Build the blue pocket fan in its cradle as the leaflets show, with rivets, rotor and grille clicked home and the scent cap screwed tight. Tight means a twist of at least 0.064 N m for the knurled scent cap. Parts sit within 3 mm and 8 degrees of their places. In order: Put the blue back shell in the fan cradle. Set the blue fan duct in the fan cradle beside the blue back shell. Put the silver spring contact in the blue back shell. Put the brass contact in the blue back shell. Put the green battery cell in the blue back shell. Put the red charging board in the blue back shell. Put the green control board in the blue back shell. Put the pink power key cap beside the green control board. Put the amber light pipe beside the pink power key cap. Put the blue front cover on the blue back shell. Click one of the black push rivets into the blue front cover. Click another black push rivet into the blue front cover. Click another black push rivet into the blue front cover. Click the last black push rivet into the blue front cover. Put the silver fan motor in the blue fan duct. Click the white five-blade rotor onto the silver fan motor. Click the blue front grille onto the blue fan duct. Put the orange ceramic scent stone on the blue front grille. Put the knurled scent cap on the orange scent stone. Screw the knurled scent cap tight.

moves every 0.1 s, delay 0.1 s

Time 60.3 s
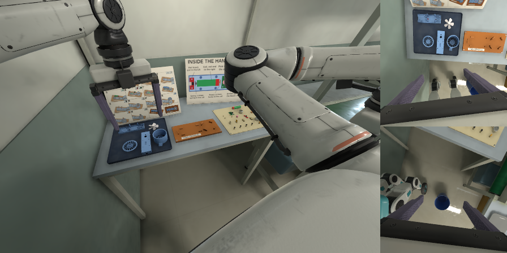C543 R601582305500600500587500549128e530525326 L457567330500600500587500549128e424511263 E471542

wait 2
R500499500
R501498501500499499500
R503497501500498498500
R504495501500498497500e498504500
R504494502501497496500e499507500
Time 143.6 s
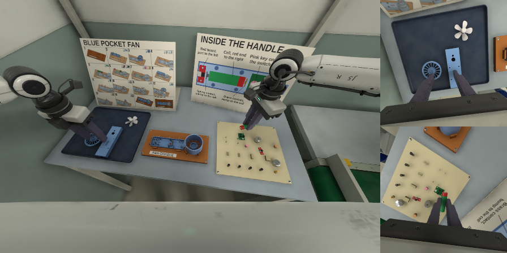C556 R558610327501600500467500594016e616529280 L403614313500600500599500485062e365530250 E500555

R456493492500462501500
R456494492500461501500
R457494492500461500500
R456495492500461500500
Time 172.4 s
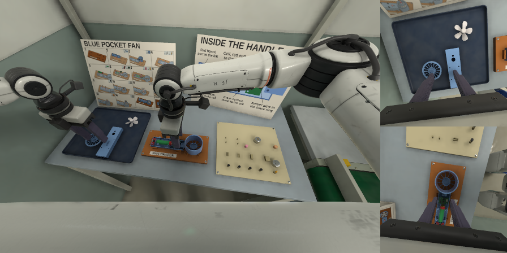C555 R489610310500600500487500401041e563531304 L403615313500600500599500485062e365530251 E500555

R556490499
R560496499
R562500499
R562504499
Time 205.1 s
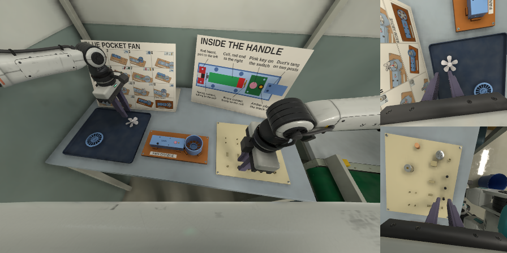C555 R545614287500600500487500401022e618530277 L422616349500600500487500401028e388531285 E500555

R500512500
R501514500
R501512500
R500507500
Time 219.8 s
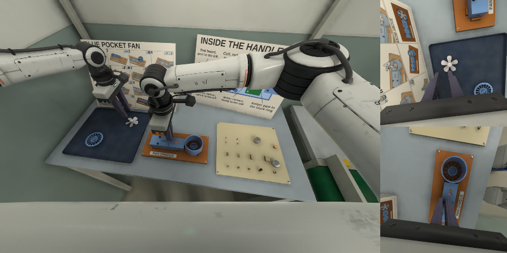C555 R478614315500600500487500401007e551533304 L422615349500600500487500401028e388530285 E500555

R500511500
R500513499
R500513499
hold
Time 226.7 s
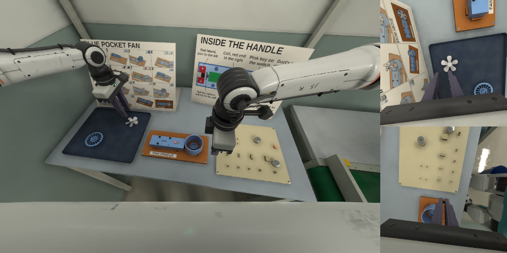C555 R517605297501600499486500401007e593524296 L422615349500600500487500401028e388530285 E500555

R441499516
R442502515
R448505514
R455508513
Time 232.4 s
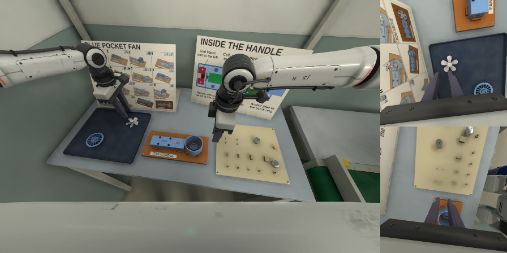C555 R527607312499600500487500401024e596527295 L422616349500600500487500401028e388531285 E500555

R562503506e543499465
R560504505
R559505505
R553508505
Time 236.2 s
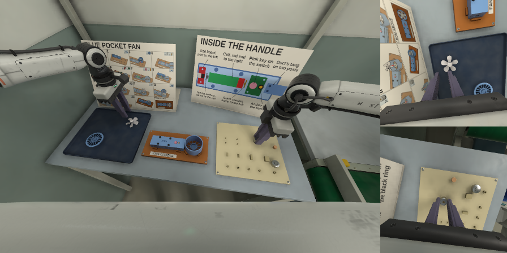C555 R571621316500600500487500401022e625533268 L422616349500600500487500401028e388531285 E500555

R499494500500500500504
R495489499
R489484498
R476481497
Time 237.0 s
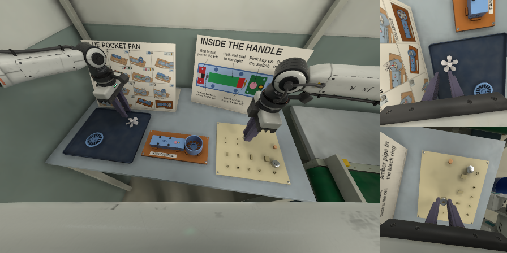C555 R552609314500600500487500401023e618528276 L422616349500600500487500401028e388531285 E500555

R438492492
R438495492
R440497493e451495529
R445498493
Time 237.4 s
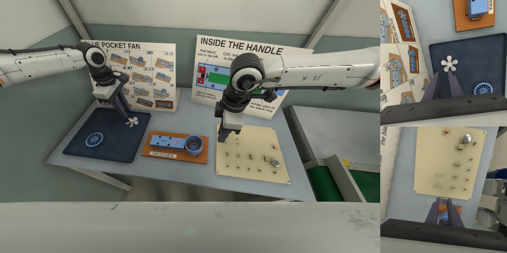C555 R525606310501600500487500401023e600527292 L422615349500600500487500401028e388531285 E500555

R452499494
R462502495
R473503497
R484502499
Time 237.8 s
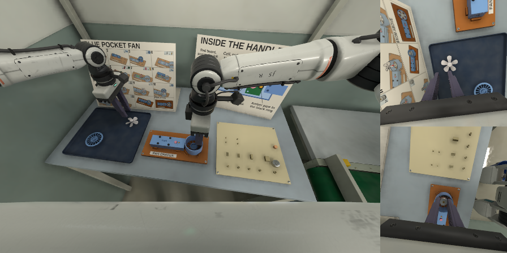C555 R506606308501600500486500401023e580526301 L423615349500600500487500401028e388530285 E500555

R492502499
hold
hold
hold
hold
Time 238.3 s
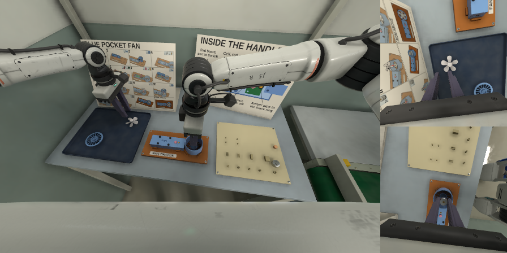C555 R502606308500600500487500401023e576526302 L423615349500600500487500401028e388530285 E500555

hold
R500504501
R500509501
R500516500
R500520501
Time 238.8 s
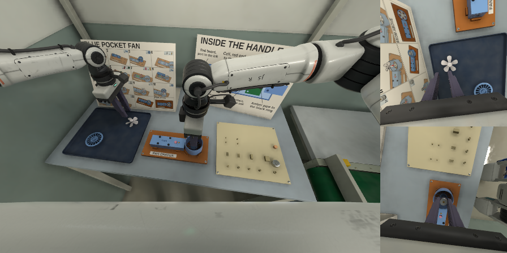C555 R502608308500600500487500401023e576527302 L422615349500600500487500401028e388530285 E500555

R500518501
R499514500
R500510500
R500506500
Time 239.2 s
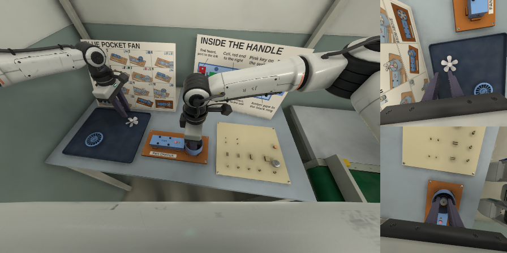C555 R502616308500600500487500401023e575532302 L422615349500600500487500401028e388530285 E500555

R500503500
hold
hold
R500500500500500500510 L502498497
R500500500500500500507 L505497494
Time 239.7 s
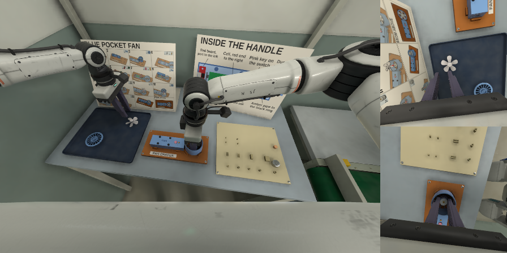C555 R502618308500600500487500401023e575533302 L422615349500600500487500401028e388530285 E500555

R500495500 L510497489
R500488500 L513499484
R501482500 L511501486
R503481500 L507503492
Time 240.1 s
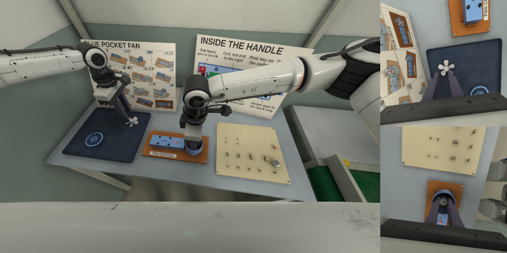C556 R502615308500600500487500401023e575531302 L426614344500600500487500401028e386530283 E500555

R512485500 L503503497
R524490500
R539493501
R550495501e547494481
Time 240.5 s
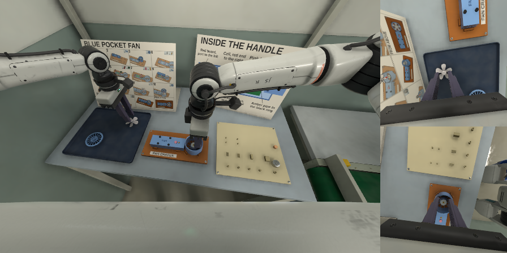C555 R508608308500600500487500401030e582528300 L428615342500600500487500401028e386530283 E500555

R559498500e551493474
R564499500e553497467
R566501500
R566502500
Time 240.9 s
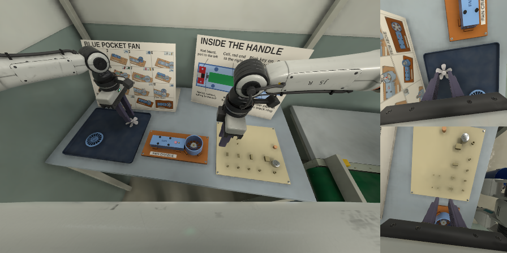C555 R533607308499600500487500401030e605526289 L428615342500600500487500401028e386530283 E500555

R566503500
R565505500
R564507501
R561508501
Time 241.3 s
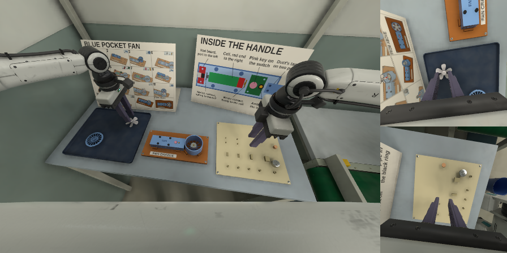C555 R562609308499600500487500401030e625529268 L428615342500600500487500401028e386530283 E500555

R552510500
R540511500
R526511500
R513510500
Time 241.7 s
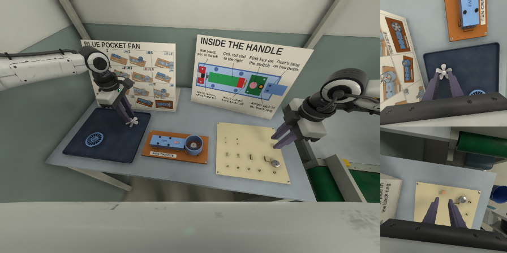C555 R585613309499600500487500401030e633532252 L428615342500600500487500401028e386530283 E500555

R505506500
hold
hold
hold
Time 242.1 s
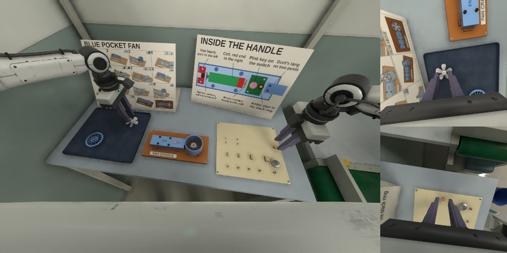C555 R589616309500600500487500401030e633533250 L428615342500600500487500401028e386530283 E500555

L499506499
L499513499
L499515499
L500512499
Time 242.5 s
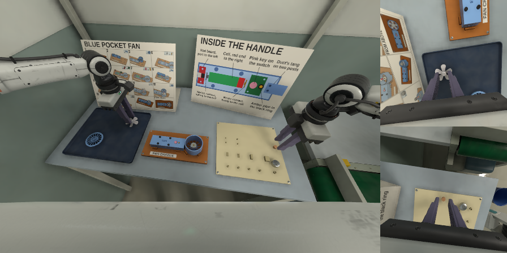C555 R589616309500600500487500401030e633533250 L428619342500600500487500401028e386531283 E500555

L500506500
hold
hold
L500500500500500500480
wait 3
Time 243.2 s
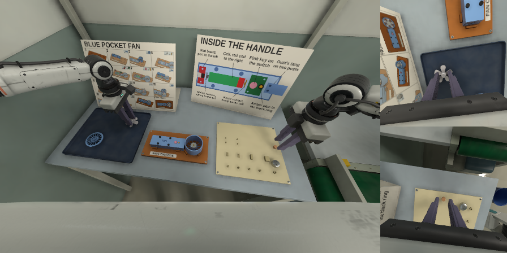C555 R589616309500600500487500401030e633533250 L428621342500600500487500401028e386533283 E500555

hold
hold
hold
L500496500
L501492500
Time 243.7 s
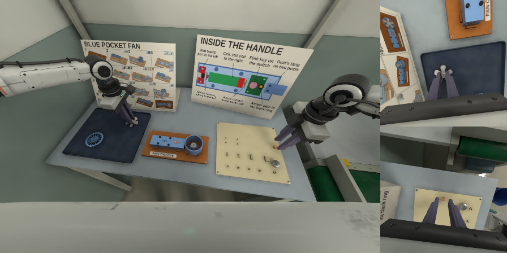C555 R589616309500600500487500401030e633533250 L428621342500600500487500401014e386533283 E500555

L506486498
L513482494e501488500
Re499497501 L525481488500499500500
L537483483
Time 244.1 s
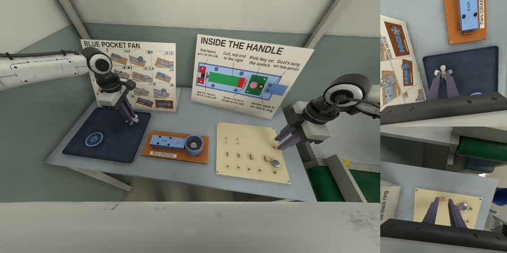C556 R589615309500600500487500401030e633533250 L432614340500600500487500401014e386529283 E500555

L546485480500499500500
L552488476499498500500
L556490474499498500500
L557492474499498499500
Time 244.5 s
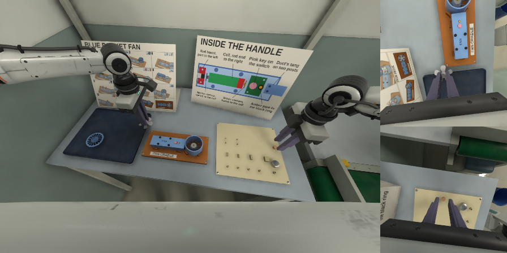C555 R589616309500600500487500401030e633533250 L453609331499600500490500401014e392526288 E500555

L557494474499498499500e532494518
L557496473500498499500e537493518
L556497474500498500500
L555498475500498500500
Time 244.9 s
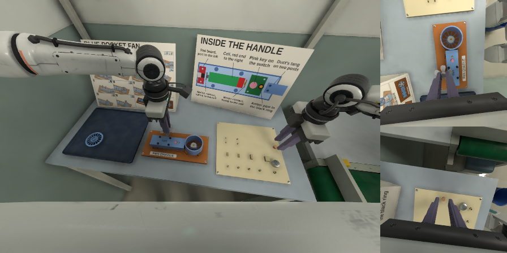C556 R589616309500600500487500401030e633533250 L479606319500600500493500400014e406523296 E500555

L548501478500498499500
L540502482
L529502487499499499500e525501505
L519503491e519500503
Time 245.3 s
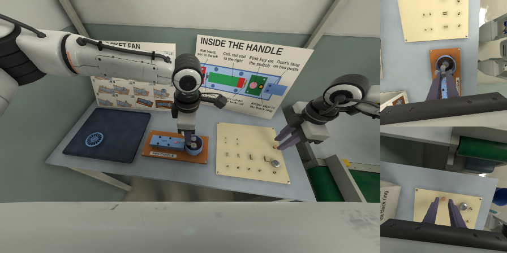C555 R589616309500600500487500401030e633533250 L499606310500600500495500400014e424524302 E500555

L510503495
L504502498
hold
hold
hold
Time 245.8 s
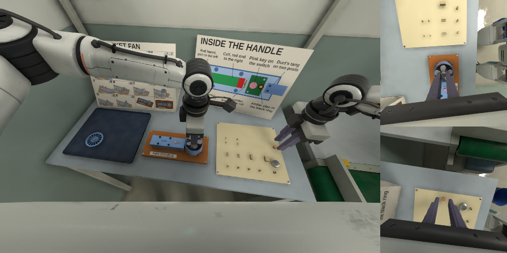C555 R589616309500600500487500401030e633533250 L502607308500600499495499400014e429524302 E500555

L500500500
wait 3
L500503500
L500507499
L499511499
L499512499501500500500
L499510500
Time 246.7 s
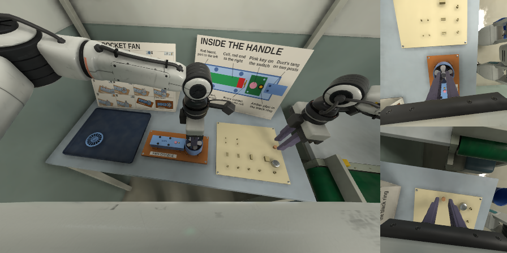C555 R589616309500600500487500401030e633533250 L502610308500600499495499400014e429526303 E500555

L500507500
hold
L500501500
hold
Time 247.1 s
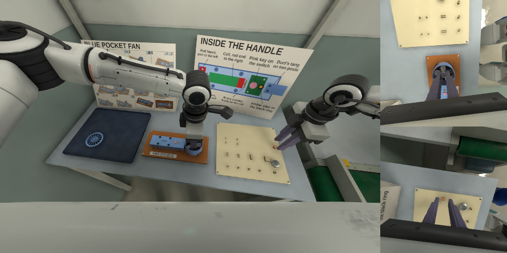C555 R589616309500600500487500401030e633533250 L502613308500600500496500400014e430527303 E500555

hold
L500502500
L500505500
L500507500
L500510500
L500512500
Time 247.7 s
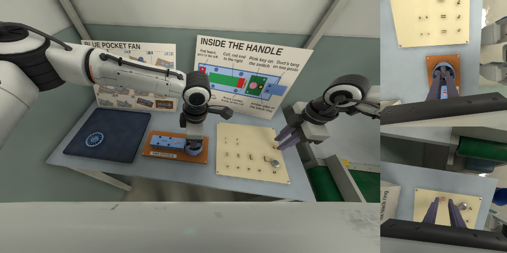C555 R589616309500600500487500401030e633533250 L502614308500600500496500400014e430528303 E500555

L499514500
L499514500
L499512500
L499509500
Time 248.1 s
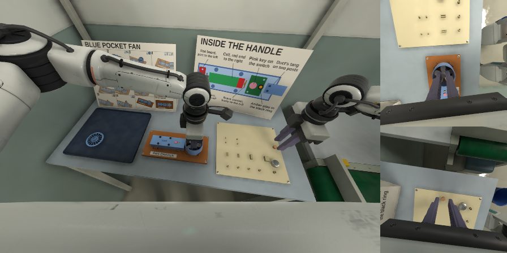C555 R589616309500600500487500401030e633533251 L503615308500600500495501400014e430528303 E500555

L499506500
L499502500
L499500500
hold
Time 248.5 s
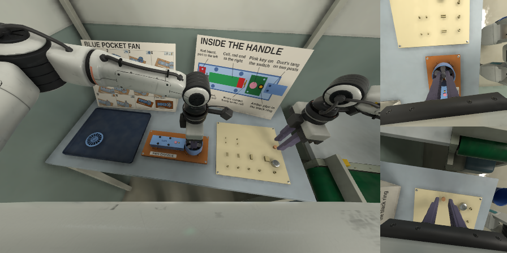C555 R589616309500600500487500401030e633533250 L502614308500600500495500400014e430528303 E500555

hold
L500500500
hold
L500500500500500500515
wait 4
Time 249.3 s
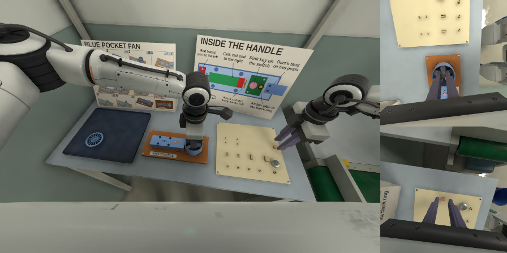C555 R589616309500600500487500401030e633533250 L502614308500600500496500400018e430528303 E500555

hold
L500499500
L500495500
L499490500e499491499
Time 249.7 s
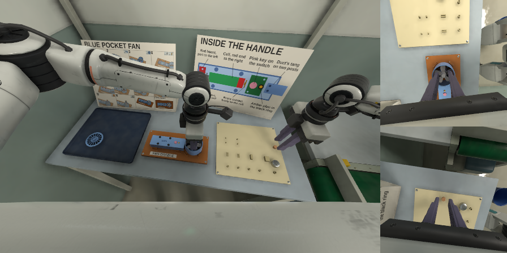C555 R589616309500600500487500401030e633533250 L502614308500600500496500400029e430528303 E500555

L493489500
L485491501
L473492503
L460494504
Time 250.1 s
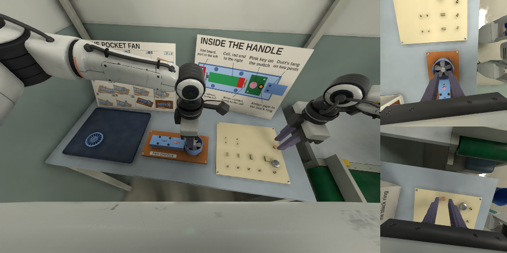C555 R589615309500600500487500401030e633533250 L497609308500600500495500400029e426524302 E500555

L448496505
L439498506e445495478
L435499506
L435500506
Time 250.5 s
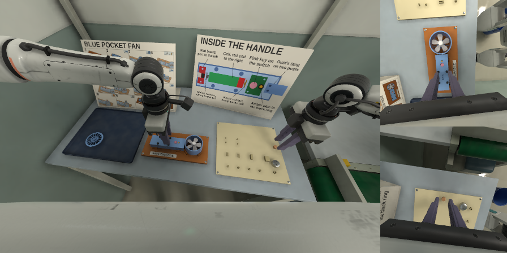C556 R589616309500600500487500401030e633533250 L473607311501600501496501400029e405523295 E500555

L435501506
L435501506e458501462
L435502506
L436503506
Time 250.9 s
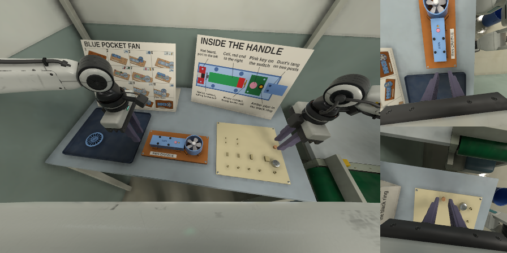C555 R589616309500600500487500401030e633533250 L445608313501600500495500400029e382524279 E500555

L435505506
L435506507
L437506507
L440507506e488504473
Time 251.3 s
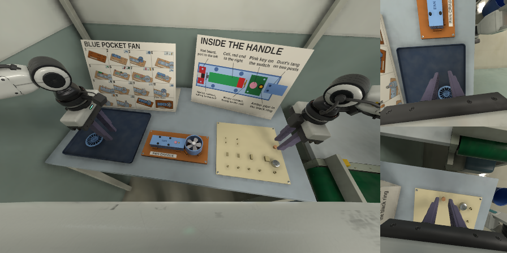C555 R589616309500600500487500401030e633533250 L416610316501600500496500400029e369528260 E500555

L449510504
L460510504500500501500
L474510503
L487509502
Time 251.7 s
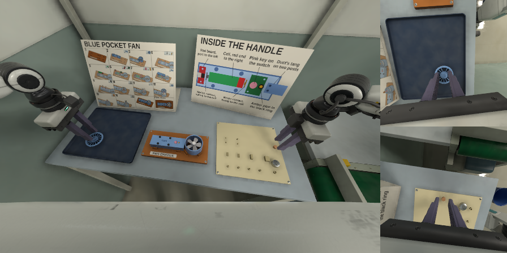C555 R589615309500600500487500401030e633533250 L395614318501600500495500400029e365530251 E500555

L495505500
hold
L500500500
hold
L500500500500500500505
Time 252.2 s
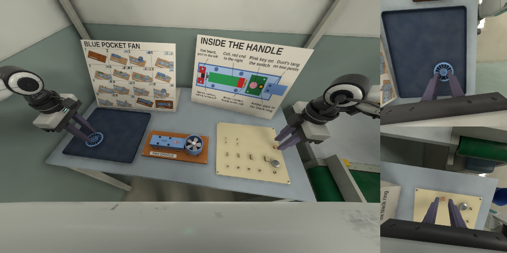C555 R589615309500600500487500401030e633533250 L393616318500600500495500400029e365531250 E500555

hold
hold
hold
hold
